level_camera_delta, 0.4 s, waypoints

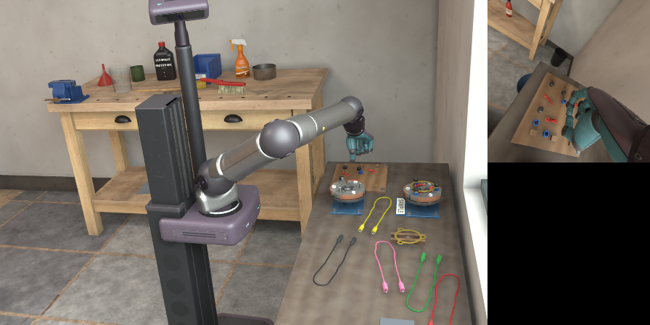R 295 748 1677, -4 100 -8, 44 9 89, 0, tips 18 40 102, 23 52 103, 6 43 72, -10 40 65, -21 39 58. Base. Camera 829, -4 39 92, 99 10 0

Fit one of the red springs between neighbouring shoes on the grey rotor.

R501551505496464501506t499492504i494510505m500500502r500500502l500500502 B500500500
